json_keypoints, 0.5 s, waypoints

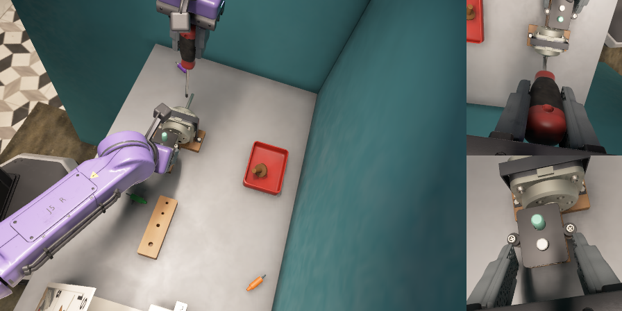R 548 -43 80, 12 54 -83, 98 -22 0, 60. L 597 55 306, -1 1 -100, -97 24 1, 32. Camera 640 -404 788, 9 46 -88, 99 6 13
{"right": {"points": [533.2, -107.9, 180.3, 508.7, -34.7, 80.1, 586.8, -52.2, 80.2]}, "left": {"points": [597.6, 53.4, 426.1, 571.6, 61.1, 306.4, 621.7, 48.5, 305.9]}}

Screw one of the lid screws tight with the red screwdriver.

{"right": {"points": [534.9, -150.9, 255.3, 523.2, -73.8, 155.6, 597.4, -103.8, 155.9]}, "left": {"points": [595.5, 41.7, 421.3, 584.3, 45.4, 301.4, 604.7, 40.7, 301.2]}}
